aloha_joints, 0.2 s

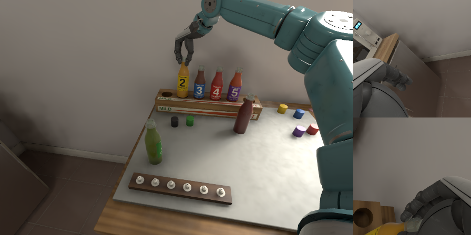R joints -47 127 70 64 100 -61 5, 677 -429 237, 6 0 -100, 100 7 6, 15, tips 15 31 124, 24 59 125, 6 64 125. L joints 124 84 -57 118 96 -105 34, 403 398 323, 0 0 -100, -100 0 0, 96, tips 15 12 123, 21 -106 124, 4 -106 125. Torso joints 184. Base. Head -36 39. Camera 194 -50 447, 63 -45 -63, -58 -81 0
[2.167, 1.471, -0.991, 2.054, 1.679, -1.834, 0.590, 1.00, 0.015, 0.012, 0.123, 0.021, -0.106, 0.124, 0.004, -0.106, 0.125, -0.823, 2.211, 1.224, 1.115, 1.742, -1.057, 0.092, 0.16, 0.015, 0.031, 0.124, 0.024, 0.059, 0.125, 0.006, 0.064, 0.125, 0.184, 0.000, 0.000, 0.000, -0.620, 0.676]

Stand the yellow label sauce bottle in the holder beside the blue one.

[2.167, 1.472, -0.991, 2.055, 1.680, -1.834, 0.589, 1.00, 0.015, 0.012, 0.123, 0.021, -0.106, 0.124, 0.004, -0.106, 0.125, -0.820, 2.211, 1.223, 1.121, 1.738, -1.057, 0.091, 0.01, 0.014, 0.046, 0.119, 0.023, 0.057, 0.124, 0.006, 0.052, 0.120, 0.184, 0.000, 0.000, 0.000, -0.620, 0.676]
